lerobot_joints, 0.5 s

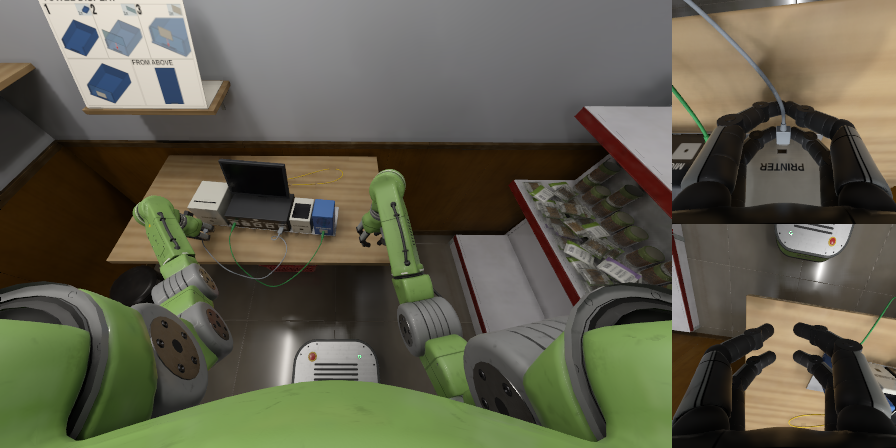R joints -11 -22 72 60 57 -144 -32, 463 -121 149, 0 0 -100, -18 98 0, 21, tips 18 -18 146, 18 19 147, -18 18 146, -18 -18 146. L joints 40 21 24 46 40 -97 -107, 540 518 40, 26 -2 -97, 11 99 1, 0, tips 18 6 142, 18 -4 143, -18 -14 146, -18 13 146. Torso joints 826. Base. Camera 103 2 808, 53 0 -85, 0 -100 0
{"right_j1.pos": -11.0, "right_j2.pos": -21.9, "right_j3.pos": 72.4, "right_j4.pos": 60.3, "right_j5.pos": 57.1, "right_j6.pos": -143.7, "right_j7.pos": -32.3, "right_grip.pos": 16, "right_thumb_x.pos": 18.5, "right_thumb_y.pos": -18.1, "right_thumb_z.pos": 146.3, "right_index_x.pos": 18.4, "right_index_y.pos": 18.5, "right_index_z.pos": 146.8, "right_middle_x.pos": -18.4, "right_middle_y.pos": 18.4, "right_middle_z.pos": 146.4, "right_ring_x.pos": -18.4, "right_ring_y.pos": -18.1, "right_ring_z.pos": 146.3, "left_j1.pos": 39.6, "left_j2.pos": 20.8, "left_j3.pos": 24.4, "left_j4.pos": 46.4, "left_j5.pos": 40.1, "left_j6.pos": -97.1, "left_j7.pos": -107.4, "left_grip.pos": 0, "left_thumb_x.pos": 18.0, "left_thumb_y.pos": 5.7, "left_thumb_z.pos": 142.3, "left_index_x.pos": 18.4, "left_index_y.pos": -4.1, "left_index_z.pos": 142.5, "left_middle_x.pos": -18.4, "left_middle_y.pos": -13.6, "left_middle_z.pos": 146.3, "left_ring_x.pos": -18.4, "left_ring_y.pos": 12.9, "left_ring_z.pos": 146.3, "t1.pos": 825.6, "forward.pos": 0.0, "left.pos": 0.0, "turn_left.pos": 0.0}

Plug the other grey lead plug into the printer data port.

{"right_j1.pos": -11.0, "right_j2.pos": -21.8, "right_j3.pos": 72.3, "right_j4.pos": 60.2, "right_j5.pos": 57.1, "right_j6.pos": -143.7, "right_j7.pos": -32.4, "right_grip.pos": 16, "right_thumb_x.pos": 18.5, "right_thumb_y.pos": -18.2, "right_thumb_z.pos": 146.2, "right_index_x.pos": 18.4, "right_index_y.pos": 18.8, "right_index_z.pos": 147.0, "right_middle_x.pos": -18.4, "right_middle_y.pos": 18.0, "right_middle_z.pos": 146.5, "right_ring_x.pos": -18.4, "right_ring_y.pos": -18.2, "right_ring_z.pos": 146.2, "left_j1.pos": 39.1, "left_j2.pos": 21.8, "left_j3.pos": 22.6, "left_j4.pos": 46.2, "left_j5.pos": 40.4, "left_j6.pos": -91.9, "left_j7.pos": -109.9, "left_grip.pos": 3, "left_thumb_x.pos": 18.0, "left_thumb_y.pos": 11.1, "left_thumb_z.pos": 144.5, "left_index_x.pos": 18.4, "left_index_y.pos": -7.5, "left_index_z.pos": 144.9, "left_middle_x.pos": -18.4, "left_middle_y.pos": -7.0, "left_middle_z.pos": 143.7, "left_ring_x.pos": -18.4, "left_ring_y.pos": 5.4, "left_ring_z.pos": 143.7, "t1.pos": 825.6, "forward.pos": 0.0, "left.pos": 0.0, "turn_left.pos": 0.0}
